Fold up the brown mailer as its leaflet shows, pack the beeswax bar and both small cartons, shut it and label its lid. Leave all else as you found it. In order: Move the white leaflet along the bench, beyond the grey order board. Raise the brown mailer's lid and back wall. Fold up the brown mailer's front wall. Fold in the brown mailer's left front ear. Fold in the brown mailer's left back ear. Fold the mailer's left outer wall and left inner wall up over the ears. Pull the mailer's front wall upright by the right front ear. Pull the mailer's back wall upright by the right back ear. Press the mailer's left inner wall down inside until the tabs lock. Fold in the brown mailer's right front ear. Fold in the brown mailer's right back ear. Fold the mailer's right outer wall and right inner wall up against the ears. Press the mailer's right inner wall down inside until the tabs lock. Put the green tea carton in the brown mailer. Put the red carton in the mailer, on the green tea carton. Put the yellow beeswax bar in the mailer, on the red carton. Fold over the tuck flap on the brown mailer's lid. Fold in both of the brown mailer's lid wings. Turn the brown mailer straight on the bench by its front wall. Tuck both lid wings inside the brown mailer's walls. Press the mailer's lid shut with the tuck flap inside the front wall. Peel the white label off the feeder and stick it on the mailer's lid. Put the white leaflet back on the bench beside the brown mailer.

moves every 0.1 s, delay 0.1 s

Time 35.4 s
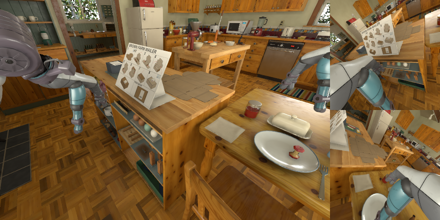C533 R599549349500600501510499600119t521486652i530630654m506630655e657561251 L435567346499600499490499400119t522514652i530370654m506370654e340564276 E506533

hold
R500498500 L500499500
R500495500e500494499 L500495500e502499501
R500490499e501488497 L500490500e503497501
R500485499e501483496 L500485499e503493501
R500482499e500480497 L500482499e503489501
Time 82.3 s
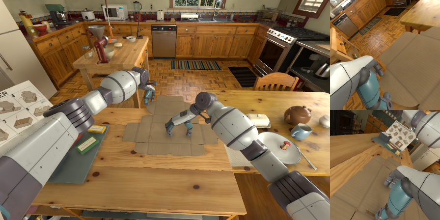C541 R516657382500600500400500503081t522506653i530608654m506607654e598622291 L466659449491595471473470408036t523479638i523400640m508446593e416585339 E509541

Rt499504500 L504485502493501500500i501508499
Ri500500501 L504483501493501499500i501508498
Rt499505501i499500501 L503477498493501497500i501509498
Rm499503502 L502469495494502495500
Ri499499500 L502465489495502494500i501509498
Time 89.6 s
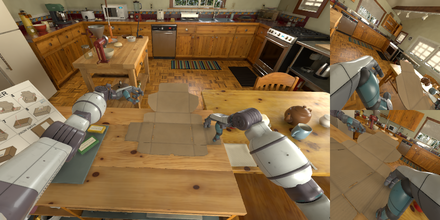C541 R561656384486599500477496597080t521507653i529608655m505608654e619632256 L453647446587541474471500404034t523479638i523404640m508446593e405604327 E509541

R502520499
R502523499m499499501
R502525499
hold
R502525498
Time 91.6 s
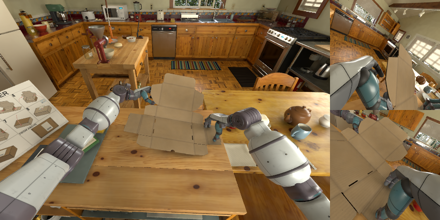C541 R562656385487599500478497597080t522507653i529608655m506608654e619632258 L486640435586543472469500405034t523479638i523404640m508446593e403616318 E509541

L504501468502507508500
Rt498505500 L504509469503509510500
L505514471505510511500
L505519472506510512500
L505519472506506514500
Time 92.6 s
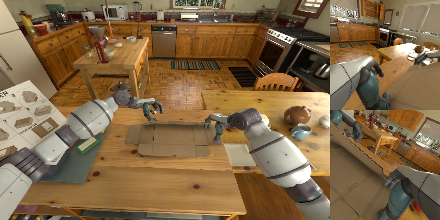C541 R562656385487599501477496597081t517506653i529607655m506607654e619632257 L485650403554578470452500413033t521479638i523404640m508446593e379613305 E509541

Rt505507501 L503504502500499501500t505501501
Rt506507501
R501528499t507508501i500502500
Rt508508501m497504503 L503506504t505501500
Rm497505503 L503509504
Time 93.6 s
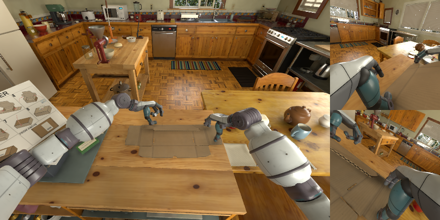C541 R562656385488599500476497597081t518507653i530609655m507608654e619631258 L485653402553579471452500412034t526480638i523404640m508446593e377614304 E509541

Rt512509500 L502509504t499500500
Rm495505502 L502509504t498499500
Rt513510500 L502510504t497499500
Rm495505502 L502510504t496499500
Rt512509501 L502511504
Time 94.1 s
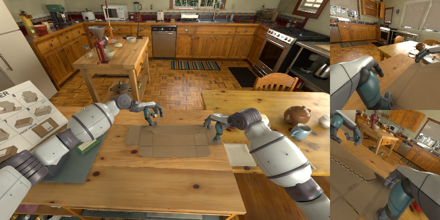C541 R562656385488599501475496597080t520508653i530608655m506609654e619632258 L485655402553579470452499412035t527480639i523404640m508446593e378614304 E509541

L502511504t494498500
Rt511508501 L502512504
Rt510507501 Lt493498499
L501512504t492497499
Rt508506501m498503503 Lt491497499
Rt508505501m498502503 L501512504
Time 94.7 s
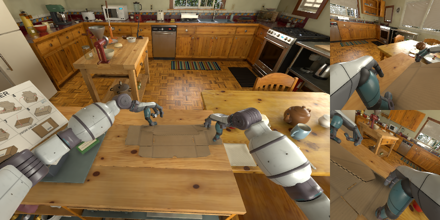C541 R562656385488599500476497597079t523510653i530608655m504610654e619631258 L485655402552579469452498412035t527480638i523404640m508446593e378614305 E509541

Lt491498499
Rt507505501 Lt492500500
Rm498503502 L502512502t492501500
Rt506505500m499503502
Lt493503500
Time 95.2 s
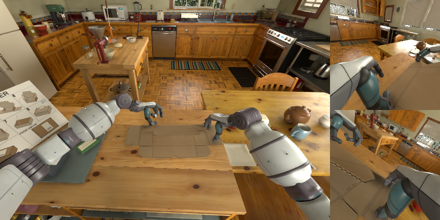C541 R562656385488599500476497597079t524509654i530608655m505609655e619631258 L485655403552579469452497412031t523476638i523404640m508446593e379614305 E509541

Rt505504500m499502502
hold
Rt504504500 Lt493503501
L500513501t493504501
Rt503503501
hold
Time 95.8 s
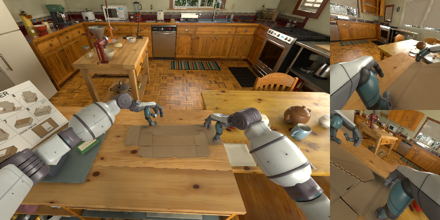C541 R562656385487599501477496597080t523509653i530608655m506609654e619632258 L485655403552580469452497412032t523478639i523404640m508446593e379614305 E509541

Rt503503501m499502503 Lt493504500
Rt502503501 Lt493505500
Rt502503500m499502502
Rm499502502
Rt501503500 L500513501t493505499
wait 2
Rt501503501 L498499503500497492500
L496487508497495486500
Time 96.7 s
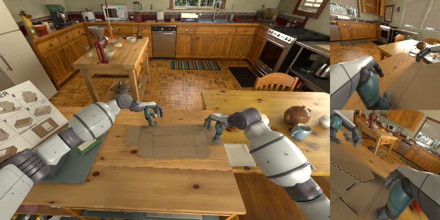C541 R562656385487599501478497597080t523508653i530608655m506609654e619632258 L485656403552580469452497412033t524479638i523404640m508446593e379614305 E509541

Rt500503501 L495485522495495483500
L496488535494496483500t499502500
L491490538495498488500t501500500
R499528498498499502500 L481487534t503499500
R499526498498497501500t500503500 L469482525501502503500t505498500
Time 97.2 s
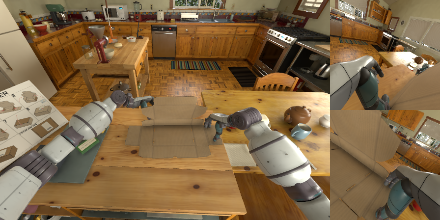C541 R562656385487599500478497597080t522508654i530608655m505608654e619632258 L483647412571562467458500409037t517483638i523404640m508446593e384617306 E509541

R499522497498494500500t499501500m500501502 L460482516503504508500t505497500
R500514496499489498500t499503500i500497500m500499500 L455485508504501509500e473477498
R500506496500485497500t497505500i500496500m501498500 L454490501503496508500
R500497495501482496500t495503500i500497500m502498500 L453493496503493507500
R500488496502480496500i500499500m501500500 L455493492503493506500
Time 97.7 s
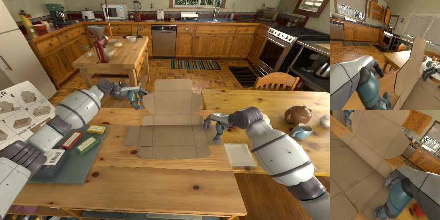C541 R562656382492600499465498594076t526510654i530606655m505607654e621629257 L462637418564570469457500410034t523479638i523404640m508446593e375607306 E509541

R496483496502480496500t499496499i500503500 L461493484503493507500
R491487497501481497500m500502500 L469496475503493508500
R484494498500481498500 L482498462505493508500
R480499500499482499500 L493498451506494509500e457476458
R476501501499482500500 L500497444506495509500e459470459
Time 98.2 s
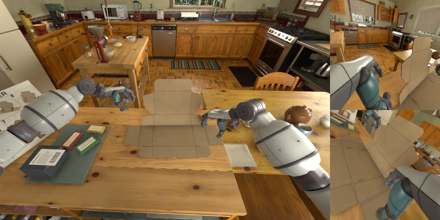C541 R559649381499600502436498576079t521508653i530608655m506608654e624622263 L444633408557580484470502405034t523479638i523404640m508446593e355599290 E509541

R475502501499483501500 L502496442506496509500
R475503500499483501500 L503498440505496510500
R475502501499483501500 L504498441506496510500
R476501501500483500500 L506498443506496509500
R476503501499484500500 L510501446505496509500
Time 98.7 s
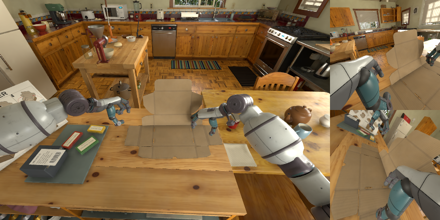C541 R547648382499600501416498555080t521508653i530608655m506608654e619621273 L444630382544590498477509403034t523479638i523404640m508446593e336582270 E509541

R477503502499485500500 L520508455504497510500
R479503504499486500500 L530515465504497510500
R481504504499488500500 L540522473504497510500
R481505505500489501500 L547525479505497510500
R482504505500489501500 L551526481504497510500
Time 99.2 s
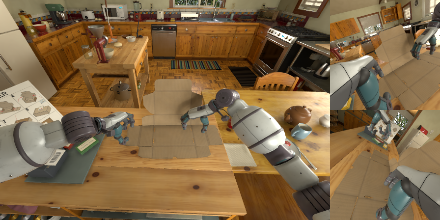C541 R534648383499600500404499528080t521508653i530608655m506608654e611620283 L455634357526596511482516403034t523479638i523404640m508446593e337589265 E509541

R481504504500489500500 L552526481504497510500e552568522
R481503504500489500500 L551527481504497510500e556562520
R481505504500489500500 L550529483504497510500e559558516
R482508504499490500500 L548533490504498508500e557551511
R483510505499491500500 L544535495504499506500e550541506
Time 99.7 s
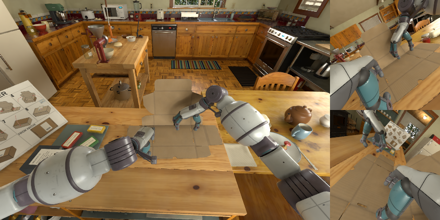C541 R525649385498600500400498508080t521508653i530608655m506608654e602618291 L480646348509597521484522404034t523479638i523404640m508446593e363622275 E509541

R489507504500494500500 L528525498502499504500e531524502
Le513508501
hold
hold
hold
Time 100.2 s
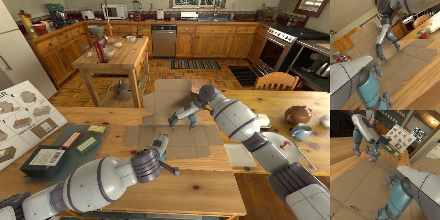C541 R520652387498600500400498498080t521508653i530608655m506608654e597617295 L492656347503597524485524404034t523479638i523404640m508446593e377634277 E509541

hold
R500503500
R500503500
hold
hold
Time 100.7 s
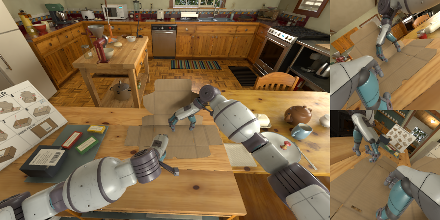C541 R520652387498600500400498499080t521508653i530608655m506608654e597618294 L492656347503597524485524404034t523479638i523404640m508446593e377633276 E509541

R502507504 L507511498
R504512507 L512519496
R504510505 L510516497
R502503502
hold
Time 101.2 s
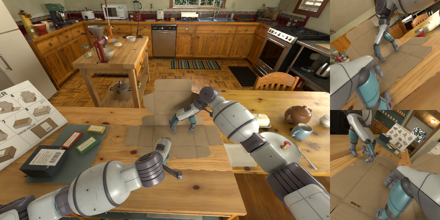C541 R521655389498600499400498499080t521508653i530608655m506608654e596618295 L495661346503597524485524404034t523479638i523404640m508446593e380636275 E509541

hold
hold
hold
L500500500
hold
hold
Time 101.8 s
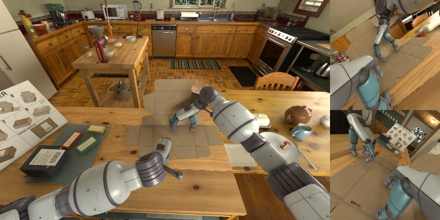C541 R521655389498600500400498499080t521508653i530608655m506608654e596618295 L495661346503597524485524404034t523479638i523404640m508446593e380636275 E509541

R500502500 L500500499
R500505500
R500507500
R500507500
R500510500t500500501
R500512500
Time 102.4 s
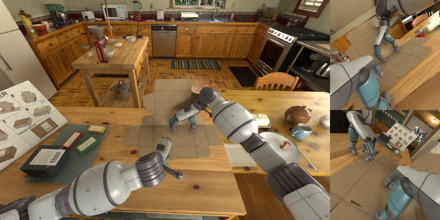C541 R521657389499600500400499499080t521507653i530608655m506608654e596618295 L496661346503597524485524404034t523479638i523404640m508446593e380636275 E509541

R501514500
L500501502
Rt500502500
Ri500501500
Rm500502501
R502515500
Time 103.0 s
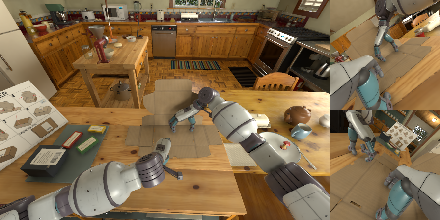C541 R521657390499600500400499499080t521507653i530608655m506607654e596618296 L495661346503597524485524404034t523479638i523404640m508446593e380637276 E509541

R502517500 L500502502
R501518500t500503501 L500504503
R501519500 L501505503
R502520500m500503502 L500501502t500500501
L500501503
Lt501501501
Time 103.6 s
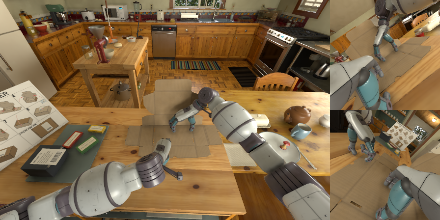C541 R521657390500600501400500499080t521507653i530608655m506607654e596618297 L495662346503597524485524404033t523479638i523404640m508446593e380637276 E509541

Rt500504500
hold
Ri500502500
Rm500504501
R501521500 L501502505t501501501
Rt500505501m500504502 L501502507
L501502508
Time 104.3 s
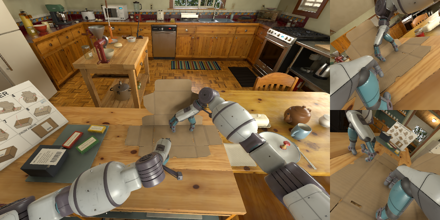C541 R521657390499600501400500499081t521507653i530608655m506608654e596618296 L495661347503597524484524404034t523479638i523404640m508446593e380637276 E509541

Ri500501500 L500502508
L500503508
L500503509
Rm500505502 L501503508
Ri499500500 L501503508
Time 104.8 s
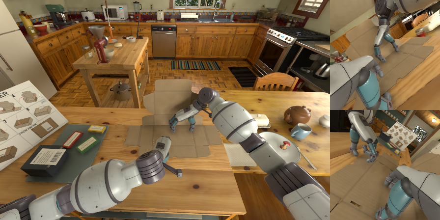C541 R521657390500600501400500499081t521507653i530609655m506607654e596618296 L495661349503597524485524404034t524479638i523404640m508446593e380637277 E509541

Rt500506500 L500503508
Ri500499500m500506502 L500503508
L500503508t499500500
L501503508
L500503508
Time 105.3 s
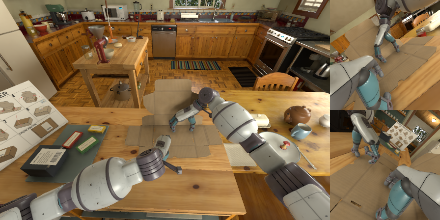C541 R521657390499600501400499499081t521507653i530609655m506608654e596618296 L495661351503597524485524404034t524479638i523404640m508446593e381636278 E509541

R501521500 L500503508
L500504508
L500503502
Rt500506500 Lt499498500
Rm500506502 Lt499498500
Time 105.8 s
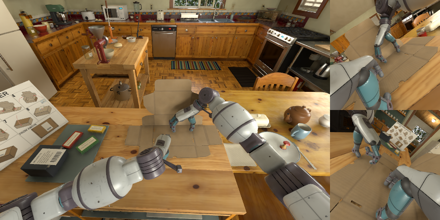C541 R521657390499600501400499499080t522507653i530608655m506608654e596618296 L495661352503597524485524404034t523480638i523404640m508446593e381636278 E509541

Rt499506500
hold
hold
R500522500t499506501 L500501504506500499500
L500499504512500498500t500498500
L499496502516500497500
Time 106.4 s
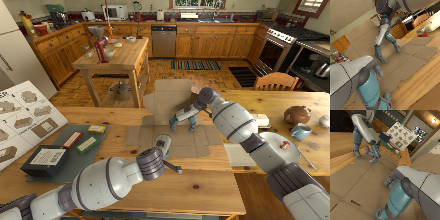C541 R521657390499600501400499499080t522508653i530608655m506609654e596618296 L495661352504596527485527405035t523480639i523404640m508446593e380637277 E509541

L499493502517500497500t500497499
L499489504517500497500t500496498e492501485
L499485508516500497500t500495498e494499491
L500483514511500498500e497498500
R501523499 L501483520t500494498e501497508
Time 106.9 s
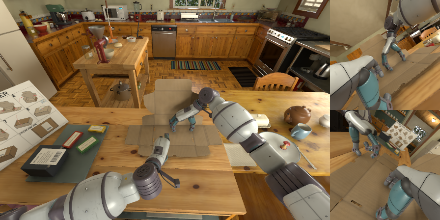C541 R521657391499600501400499499080t522508653i530608655m505608655e596618296 L495655352508585552487553416036t523481639i523404640m508446593e377638269 E509541

L502485523500500500500t500499499e504495515
Rt498505500 L501486523497500500500t500502500e504494519
L500488525495500501500e505493522
L500492528493500501500t500502501e506493524
Rt498504500m501504501 L500497530491500501500e507492524
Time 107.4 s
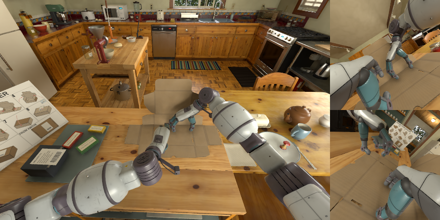C541 R521657391499600501400499500079t522509653i530608655m505609655e596618296 L495646363508584553487554417033t523478638i523404640m508446593e378635277 E509541

L500501530491500501500e508492523
Rm502504501 L501503529493500501500e507493520
Rt497504500m502504502 L501507528495500501500
L500510527499500500500
Rt497503500 L500511524504500499500
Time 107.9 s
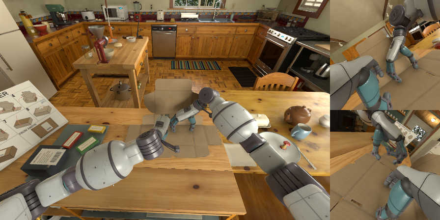C541 R521657390500600501400500500080t522508653i530608655m505609654e596618296 L495647376506591542486542410034t523479638i523404640m508446593e382631287 E509541

R500523498m502503502 L500508515
hold
hold
R501523498498498501500t497504501
L500503503
Rt496504501
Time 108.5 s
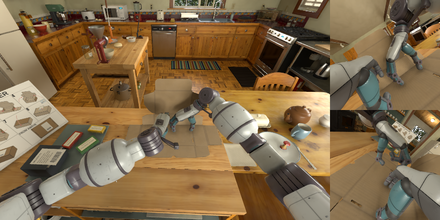C541 R521657391499600501400499500080t522508653i530608655m506608654e596618296 L495649382507589545486545412034t523479638i523404640m508446593e383632287 E509541

L500503504
Rm502504502 L501504505
L501504505
L500504504
hold
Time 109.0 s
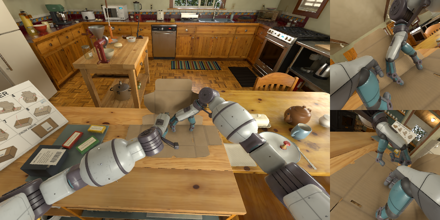C541 R521657391500600501400500500080t522508654i530608655m506608654e596618296 L495649382507589545486546412034t523479638i523404640m508446593e383632287 E509541

hold
Rt496504500
Rt496504499 L500503491498500500500
Rm503504502 L499505470494501501500e491499493
L497506453490502502500e488498489
Rt495504500 L497506447489501502500e489500487
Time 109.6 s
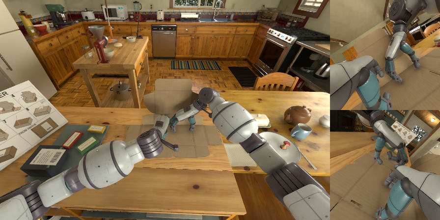C541 R521656390499600501400499500080t522508653i530608655m506609654e596618296 L495650376507591542486543411034t523479638i523404640m508446593e382632285 E509541

L497507448489501502500e492502487
L498510451489501502500e493503487
L498516463491501502500
L499526481
Rm501504501 L500526495497500501500
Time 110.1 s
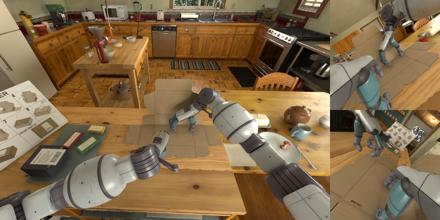C541 R521657391499600501400499500080t522508653i530608655m507609655e596618296 L493654350505596526483527405034t523479638i523404640m508446593e377633278 E509541

L501516501
Rt495504501
Rm501503502
hold
hold
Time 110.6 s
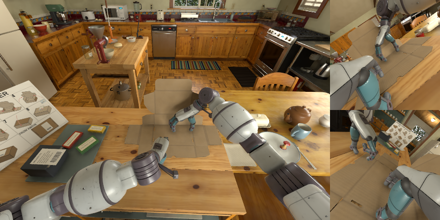C541 R521657391500600501400500500080t521508653i530608655m506609654e596618296 L493661347504597524483525405034t523479638i523404640m508446593e377635275 E509541

hold
L501501502
Rm501504502
hold
L500502503
Rt495504499
hold
L501504503
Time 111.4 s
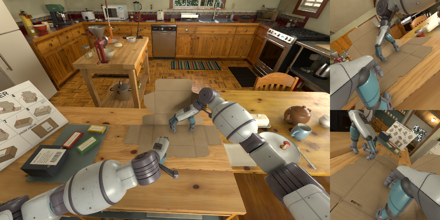C541 R521657390500600501400500500080t521508654i530608655m506608654e596618296 L493660347504597524483525405034t523479638i523404640m508446593e377635275 E509541

Rm500503502 L501505503
L500506502
L500506502
L500507503
L500502503
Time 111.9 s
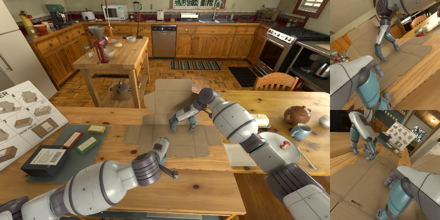C541 R521657390499600501400499500080t521507653i530608655m505609654e596618296 L493661347504597524483525405034t523479638i523404640m508446593e377635275 E509541

Rt496505501
Rm501503502
hold
Rm502503501
hold
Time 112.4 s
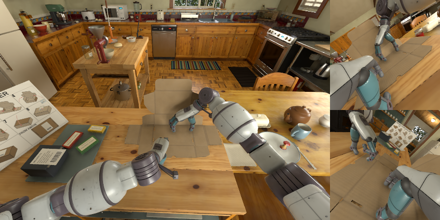C541 R521657390500600501400500500080t521508653i530608655m506609654e596618296 L493661347504597524483525405034t523479638i523404640m508446593e377635275 E509541

hold
L501502505
Rt496504500 L501502507
L500502508
L500502507
L500502507
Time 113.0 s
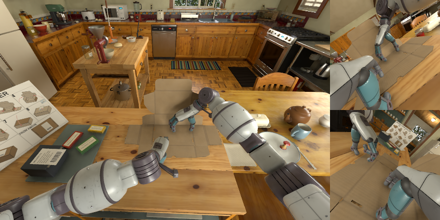C541 R521657390500600501400500500080t521508653i530608655m506609654e596618296 L493661349504597524482524405034t523479638i523404640m508446593e377635275 E509541

Rt497504500m501503502 L501502507
L501503508
L501503508
L500502507
L500503507
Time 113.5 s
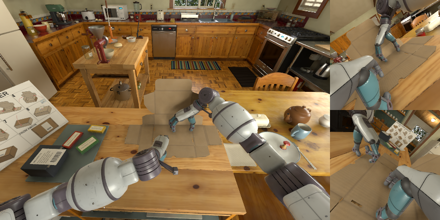C541 R521657390499600501400499500080t521508653i530608655m506609654e596618296 L493661351504597524483524405034t523479638i523404640m508446593e378635276 E509541

L500503508
Rm501502502 L501503508
L501503508
L500503507
L500502503
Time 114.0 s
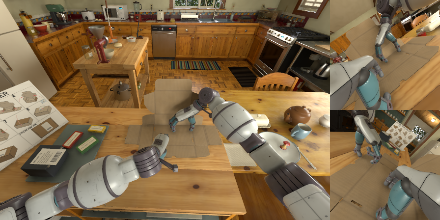C541 R521657391499600501400499500080t521508653i530608655m506608654e596618296 L493661353504597524482524405035t523481638i523404640m508446593e378635278 E509541

L500503502
Rm502503502 Lt500498499
hold
Lt500498500
Rt497504500
L501502503501500500500
L500501503505500499500
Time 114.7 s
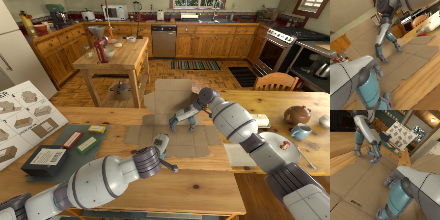C541 R521657391499600501400499500080t521508653i530608655m506608654e596618296 L493661353504597524482525405034t523480638i523404640m508446593e378635277 E509541

Rt498505500 L500499503511500498500
L499496503514500497500
L499495502514500497500
L500493502514500497500t499496498
L500492504514500498500e494501488
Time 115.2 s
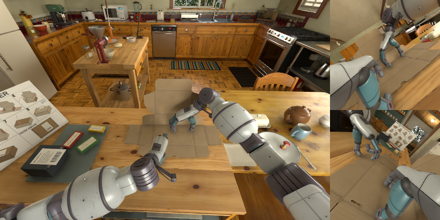C541 R521657391499600501400499500080t522508653i530608655m506609655e596618296 L493658353508590543484543411036t524482639i523404640m508446593e375636271 E509541

L500490507512500498500t499495498
Rm501502501 L500489510509500498500t499494498
L501492511506500499500
R501524498 L501498509t500494497
Lt501494497
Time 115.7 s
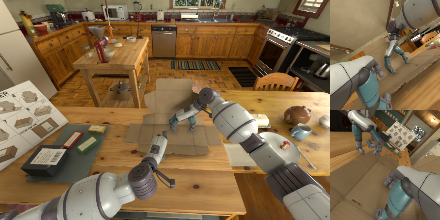C541 R521657391499600502400499500080t521508653i530608655m505609654e596618296 L493653354510582556485557419036t522481639i523404640m508446593e374636267 E509541

Rt499505501
Rm502502502 Lt502495498
hold
L501498508t501497499
L502491515
